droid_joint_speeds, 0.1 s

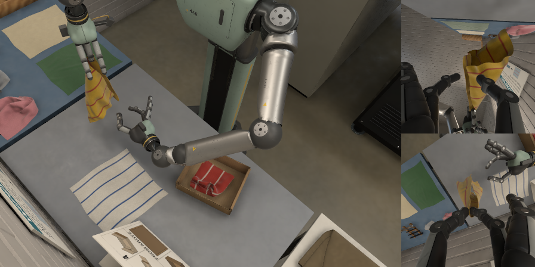R joints 144 28 -130 106 -69 42 95, 502 -186 404, -1 0 -100, 44 90 -1, 0, tips 0 -6 145, 23 78 145, 0 9 148, -23 87 141. L joints 68 33 -109 83 8 50 -28, 494 -67 180, -23 -97 -7, 97 -23 0, 30, tips 0 25 145, 23 -101 131, 0 -23 147, -23 -102 129. Torso joints 790. Base. Camera 903 499 1202, -44 -26 -86, -62 78 8

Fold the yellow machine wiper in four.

[-0.02, -0.01, -0.02, -0.01, 0.02, -0.01, -0.15, 1.00, 0.000, 0.000, 0.000, 0.000, 0.000, 0.000, 0.000, 0.000, 0.000, 0.000, 0.000, 0.000, 0.00, -0.03, 0.02, -0.06, -0.02, 0.08, 0.05, 0.76, 0.000, 0.000, 0.000, 0.000, 0.000, 0.000, 0.000, 0.000, 0.000, 0.000, 0.000, 0.000, 0.000, 0.000, 0.000, 0.00]
